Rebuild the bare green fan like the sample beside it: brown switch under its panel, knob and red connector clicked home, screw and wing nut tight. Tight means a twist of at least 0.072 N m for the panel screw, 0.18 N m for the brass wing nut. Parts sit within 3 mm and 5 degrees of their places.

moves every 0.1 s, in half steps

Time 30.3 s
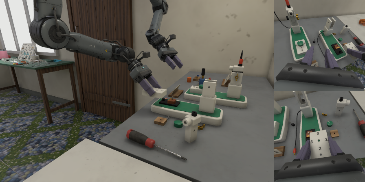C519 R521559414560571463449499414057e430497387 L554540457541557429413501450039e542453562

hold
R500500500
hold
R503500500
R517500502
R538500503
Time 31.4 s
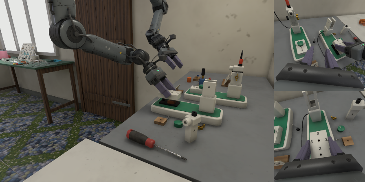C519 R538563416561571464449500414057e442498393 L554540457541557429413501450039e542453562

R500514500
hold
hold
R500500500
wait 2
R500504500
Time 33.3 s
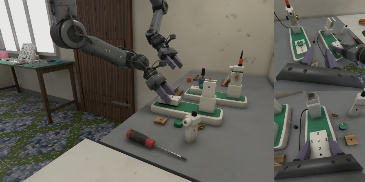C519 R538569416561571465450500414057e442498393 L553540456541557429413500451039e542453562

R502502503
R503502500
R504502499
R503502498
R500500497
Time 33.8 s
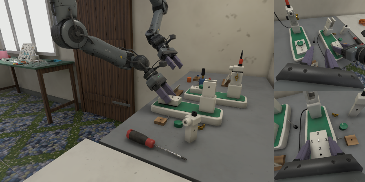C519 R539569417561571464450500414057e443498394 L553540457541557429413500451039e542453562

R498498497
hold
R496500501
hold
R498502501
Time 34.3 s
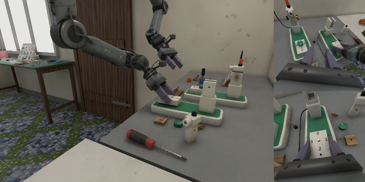C519 R538569416561570465450500414057e442498393 L554540457541557429413500451039e542453562

R501504502500500500500
hold
R501502502
R500504500
R500508500
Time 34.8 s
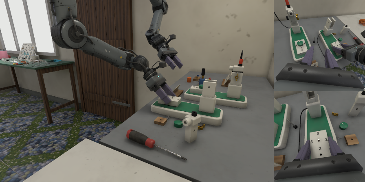C519 R538570417561570464450500414057e443498394 L553540457541557429413500451039e542453562

R500508500
R500506500
R500506500
hold
hold
R500500500500500500500
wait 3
R500500500500500500510
hold
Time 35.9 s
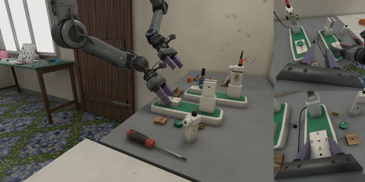C519 R539571417561571465450500414057e443498394 L553540457541557429413500451039e542453562

hold
hold
hold
hold
R498494501 L501500502501500502500
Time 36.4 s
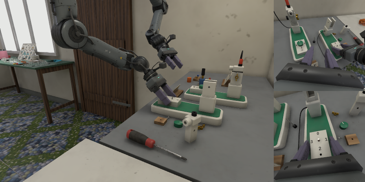C519 R538571417561571464450500414067e443498394 L553540457541557429413500451039e542453562

R494480502 L505498506508504504500
R488466494500494500495 L512496511516506508497
R480458468500480497500 L516494518524510511500
R470460442500470497490 L518496519530512515500
R468464434499464498500 L518494519532512515500
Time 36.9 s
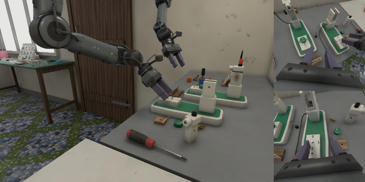C519 R533561409567570475465501407058e434496379 L557539461529574439409501458036e547443564

R473468440498462497487 L519494521534514514500
R476474447500462497500 L517496522534514514494
R480482455500462497495 L514498517534512514491
R485488461500462497500 L514500514536512513500
R488490469500462497495 L513500513534512511500
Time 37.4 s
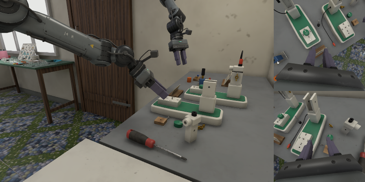C519 R527555396573568500500500400042e424483348 L561538466513592464405502469027e554438561

R489494473500462497500 L512502508534512511500
R490498477502462499495 L509506505534514511494
R491500479500462500500 L508506501536516510500
R492502481500464503494 L509508498535518508494
R492506483497466510500 L511512488528522506500
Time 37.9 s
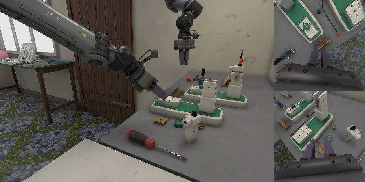C519 R524555390568569525534500406031e424471332 L565539467502600493401501484015e564449545

R494510487494468515496 L511518479521528504493e538522419
R497514490491472520500 L509526463512534503500e538508426
R498516491487476526497 L507532451501534502500e524510443
R499518496484480528500 L499538444491532502500
R499522498482482529500 L494538444482530504494
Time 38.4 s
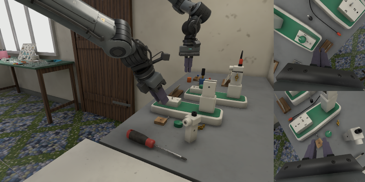C519 R524559387545585529555499417024e434468327 L566548455499600495401500515000e571454528

R501524502481482528500 L492532448475524507500
R505524503481482528500 L494526454469518509500
R507528509480480526500 L492522458465514510500
R512532516479480525497 L491520459463512509500
R517538522479482525500 L488520456465512510500
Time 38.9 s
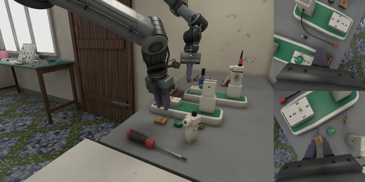C519 R526567390518597517570499428024e454473332 L564555442489594468405499531000e568457532

R521540527477482523497 L487522454464512513500
R525540531477482523497 L484524451464512513500
R521536529479486519500 L480526449466512512500
R515526522486490514500 L477528445466512515500
R507514509492494506500 L477530442467512516500
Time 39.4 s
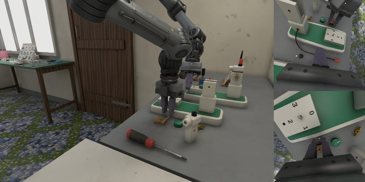C519 R531576397500600501578500438021e477478349 L559562428472577442409499542000e564464529

R502506503497498502500 L476532440467512516500
L477530445470510514500
R500500500 L481526459476508511500
L488522472483506508500e495518455
L495520484491504505500e501508466
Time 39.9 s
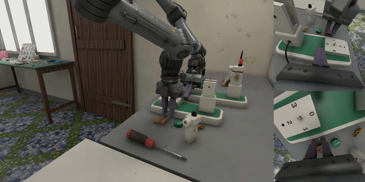C519 R531577397500600500579500438021e479478351 L554569416459558430413500550000e561473515

L498518491496502501500e501504476
L499518498e500502484
L500514500e501502489
L501508502
hold
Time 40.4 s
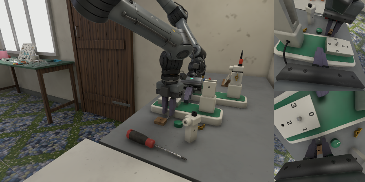C519 R531577397500600500579500438021e479478351 L554572415459556429414501551000e561474511

hold
hold
R499506498
R497516500
R497524500
R497526500
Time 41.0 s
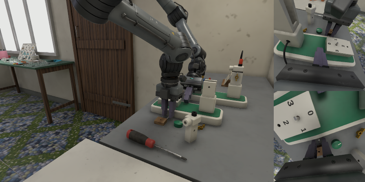C519 R531580397500600500579500438021e479478352 L554571415459556428414501551000e561474511

R497520500
R498514501
R500508500
hold
R500504500499500498479
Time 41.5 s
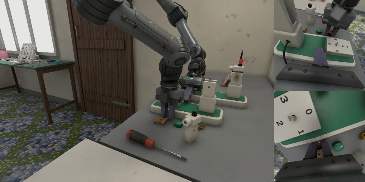C519 R531583396500600500579500438020e479479353 L554571415459556428414501551000e561474511

hold
R500504500500500500500
hold
hold
hold
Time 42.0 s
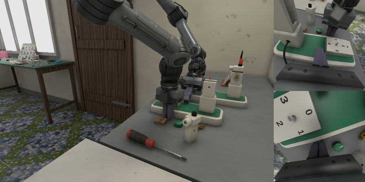C519 R531583396500600500579500438008e479479353 L554571415459556428414501551000e561474511

R494502502
R476496511
R455488520
R440490527
R436500525
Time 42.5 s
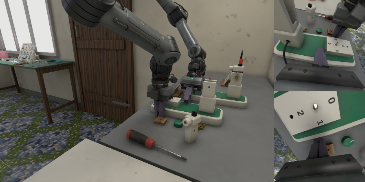C519 R521581401500600500579499438008e474480351 L554571415459556428414501551000e561474511

R450508517
R468512505
R486508501
R494504499
hold
hold
R497502500500500500512
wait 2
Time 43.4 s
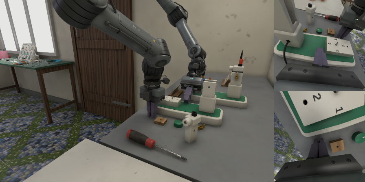C519 R515583402500600500579500438008e469481349 L554571415459556429414501551000e561474511

R500502500
hold
hold
R499498508
R506488513500500500503
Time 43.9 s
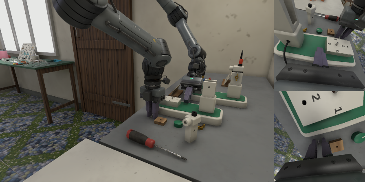C519 R515583402500600500579500438020e470481349 L554571415459556428414501551000e561474511

R512484516
R512488511
R505494509
hold
hold
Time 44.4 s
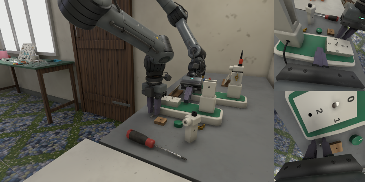C519 R517580405500600500579499438022e472481351 L554571415459556429414501551000e561474511

hold
R499506498501500502500
R498510497501500502497
R499514498
R499516498
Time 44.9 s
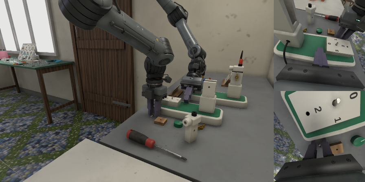C519 R517583405500600500579500438022e472482351 L554571415459556429414501551000e561474511

R498510501
hold
R497504502500500500481
hold
hold
hold
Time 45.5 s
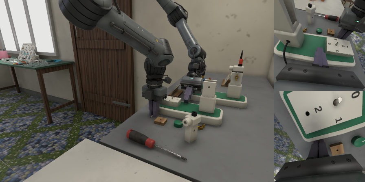C519 R517583405500600500579500438008e472482352 L554571415459556428414501551000e561474511

R497496500
R497480500e492500496
R496458501505502496500e479496481
R488442502513506490500
R480440501519510485500
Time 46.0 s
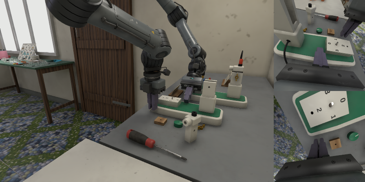C519 R516573405505600506577500436008e467480347 L555572415459556429414501550000e561474511

R478448502524510481500
R481456505524510479500
R486462508524512476500
R493470511524512476500
R499474511524512476500
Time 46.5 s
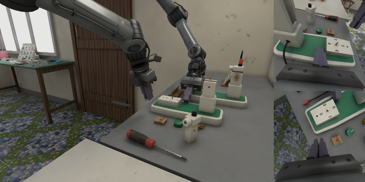C519 R512562407527593526569500428008e448474332 L554571415459556428414501551000e561474511

R502476512523510474500
R503480513523510474500
R506484513523512474500
R511486514522512473500
R512486516520512471500
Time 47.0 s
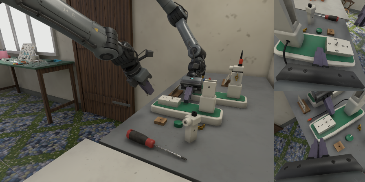C519 R514557410551576540562500421008e434471330 L554571415459556429414501551000e561474511

R514490514519512472500
R515494516519512472500
R519494518519512472500
R522498518519512472500
R525502519518512471500
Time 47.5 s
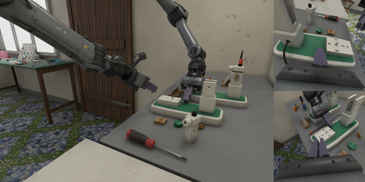C519 R520556415573552545552500415008e428475336 L554571415459556429414501551000e561474511

R529506520515512470500
R533510522516512472500
R536516523516510472500
R539520523514510473500
R532518521511508479500
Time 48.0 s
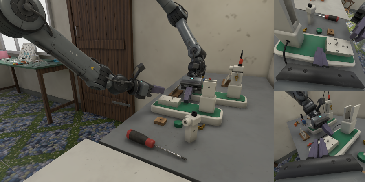C519 R529559421587524543544501410008e430487352 L554571415459556429414501551000e561474511

R520512515506506485500
R511506504502504493500
R504504502
hold
R498500501500500500500
hold
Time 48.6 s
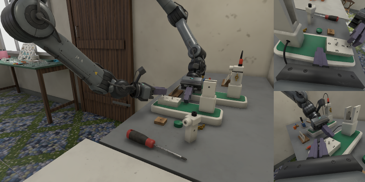C519 R532561422589518541542500409008e432490358 L554572415459556429414501551000e561474511

hold
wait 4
R497502500502500499500
R497504500
R498508501
R498510501
